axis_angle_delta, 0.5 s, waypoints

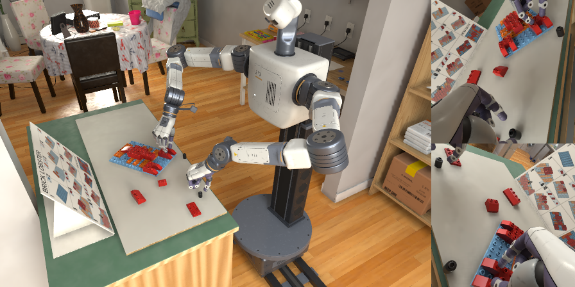R 494 -181 56, 0 -1 -100, 86 51 0, 7, tips 14 31 124, 15 62 125, 7 44 69, -10 41 61, -22 40 56. L 507 99 55, 0 0 -100, -64 77 0, 16, tips 15 -25 125, 16 -69 125, 6 -43 74, -10 -40 66, -21 -39 60. Base. Camera 946 871 888, -45 -68 -58, -83 56 -1

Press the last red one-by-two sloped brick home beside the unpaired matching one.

right position: -0.1 0.1 -1.6; rotation: 0.58 0.77 0.25 0.6; gripper: 0.8; thumb: 0.1 0.0 0.1; index: 0.0 0.0 0.0; middle: 0.0 0.0 0.3; ring: 0.0 0.0 0.4; little: 0.0 0.0 0.2
left position: 0.0 0.0 0.0; gripper: 1.6; thumb: 0.0 0.0 0.0; index: 0.0 0.0 0.0; middle: 0.0 0.0 0.0; ring: 0.0 0.0 0.0; little: 0.0 0.0 0.0
base: 0.0 0.0 0.0
